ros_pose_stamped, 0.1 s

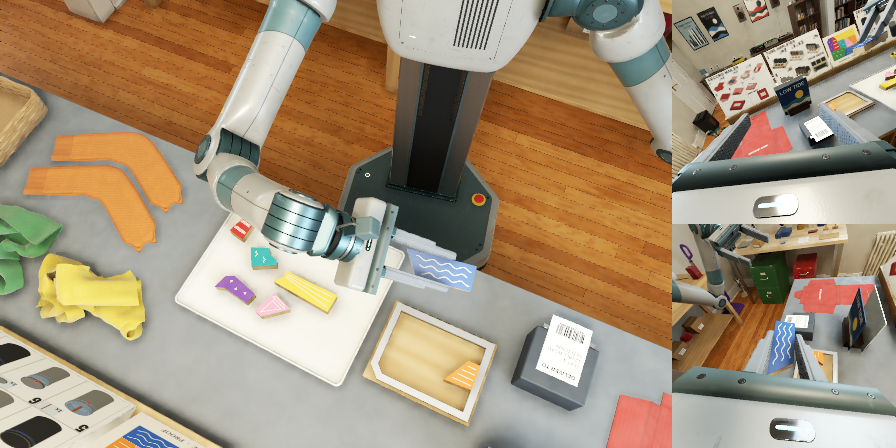R 584 80 323, -16 81 -57, 95 -2 -30, 39. L 453 484 341, 88 -34 -33, -42 -89 -19, 128. Base. Camera 905 39 1115, -40 -16 -90, -27 96 -4
right_pose: {position: {x: 0.5839, y: 0.0803, z: 0.3229}, orientation: {x: -0.677, y: -0.570, z: -0.224, w: 0.409}}
right_gripper: {position: 0.0391}
left_pose: {position: {x: 0.4535, y: 0.4842, z: 0.3412}, orientation: {x: 0.783, y: -0.230, z: 0.576, w: 0.051}}
left_gripper: {position: 0.1280}
base: {forward: 0.0000, left: 0.0000, turn_left: 0.000}

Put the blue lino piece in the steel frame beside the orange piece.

right_pose: {position: {x: 0.5993, y: 0.1226, z: 0.2605}, orientation: {x: -0.679, y: -0.569, z: -0.260, w: 0.384}}
right_gripper: {position: 0.0308}
left_pose: {position: {x: 0.4533, y: 0.4838, z: 0.3414}, orientation: {x: 0.782, y: -0.231, z: 0.576, w: 0.051}}
